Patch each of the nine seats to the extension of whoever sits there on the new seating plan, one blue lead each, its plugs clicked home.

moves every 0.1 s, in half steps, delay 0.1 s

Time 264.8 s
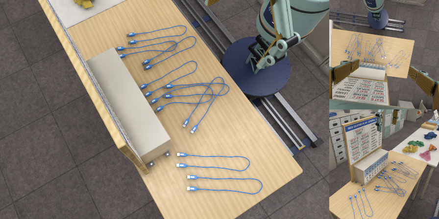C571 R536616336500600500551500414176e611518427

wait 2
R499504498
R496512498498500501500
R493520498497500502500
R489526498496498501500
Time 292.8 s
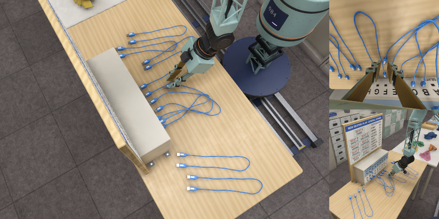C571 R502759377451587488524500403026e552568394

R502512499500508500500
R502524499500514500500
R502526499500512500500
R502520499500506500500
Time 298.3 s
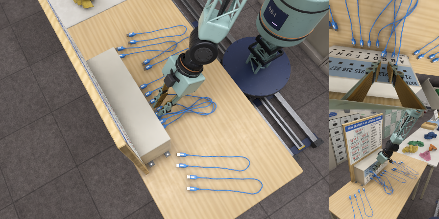C571 R490733335459588475551499414026e566555396

R497502500500500503500
R498502497499500506500
hold
hold
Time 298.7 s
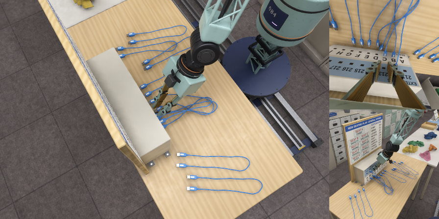C571 R490733335457587475551500414026e566556395

hold
R500500500500500500474
hold
hold
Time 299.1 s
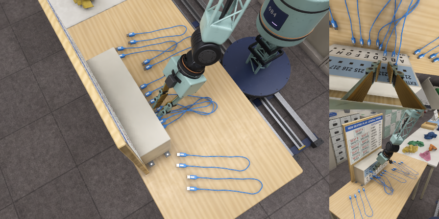C571 R490733335457587475551500414020e566555395

hold
hold
hold
R497500500
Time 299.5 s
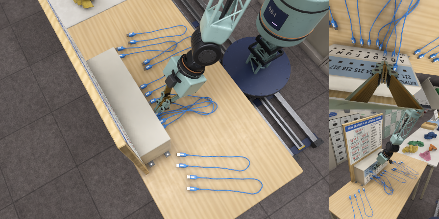C571 R490733335457587475551500414000e566555395

R493500498
R490500493
R488500491
R488500491
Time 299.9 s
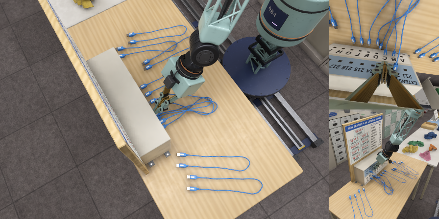C571 R488733334457587475551500414000e565556394

R492500496
hold
R495498496498500501500
hold
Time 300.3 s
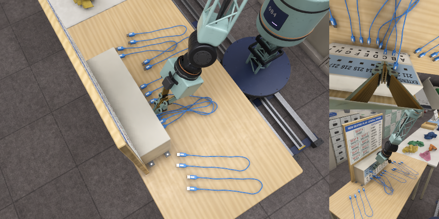C571 R488733334458587475551500414000e565557394

hold
R499500498
R500500500500500500526
hold
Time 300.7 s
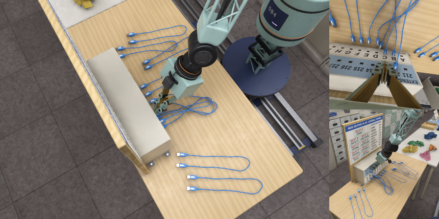C571 R488733334458587474551500414000e565557394

R501500502
hold
hold
hold
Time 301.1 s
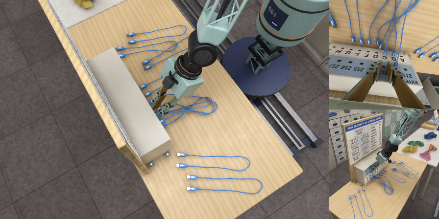C571 R488733334458587474551500414026e565556395

hold
R504500502
R507500502498500501490
R505498504498500501474
hold
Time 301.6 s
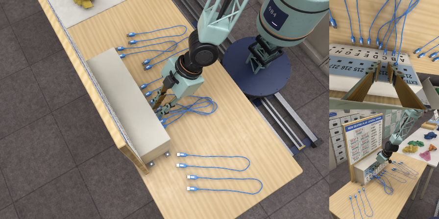C571 R489733334457587474551500414026e565556395

R500500500
hold
hold
hold
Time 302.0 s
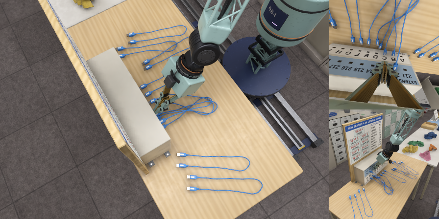C571 R489733334457587474551499414000e565556395

R496500498
R492500496
R491500494
R492500496
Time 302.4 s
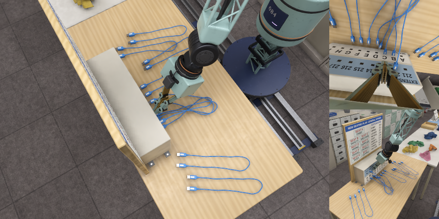C571 R488733334457587474551499414000e565556395

hold
R495498496
hold
hold
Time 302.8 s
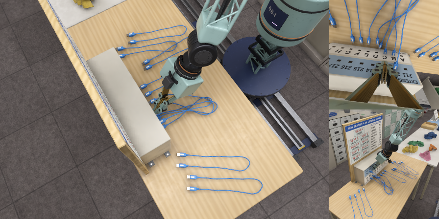C571 R488733334458587474551499414000e565556395

R498486504501500502526
R501478514501502502500
R502496533
R500528550500504500500
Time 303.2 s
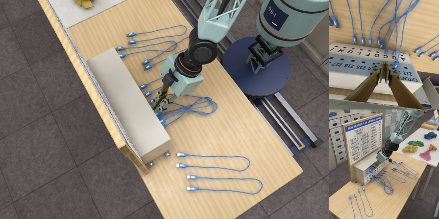C571 R488731337457587475551500414019e566554397

R496556561500506500500
R496570571500508500500
R493574570498508501500
R492574569500506500500
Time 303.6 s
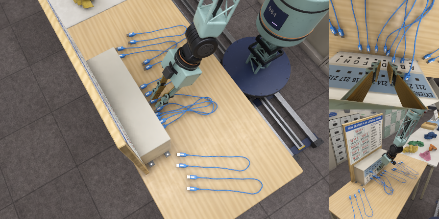C571 R487744351456587476547499412026e557561398

R491564554500504500500
R489554536503504500500
R489542518503504500500
R490530507
